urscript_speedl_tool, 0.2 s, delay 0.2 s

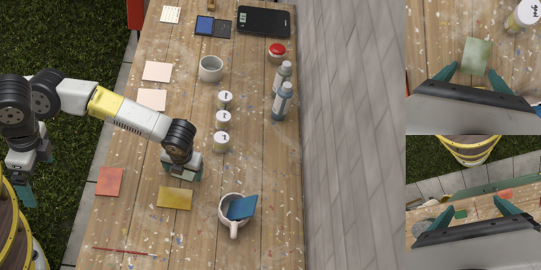R -301 916 584, 0 100 0, 10 0 100, 110. L 30 1189 804, 8 97 25, 96 0 -30, 88. Camera 1211, 6 78 62, 100 -7 0

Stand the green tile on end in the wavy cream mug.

speedl(in_tool([0.000, 0.000, 0.000, 0.00, 0.00, 0.00]), a=5) # right
rq_move(0) # right
speedl(in_tool([-0.002, -0.003, 0.002, 0.00, 0.00, 0.00]), a=5) # left
rq_move(115) # left
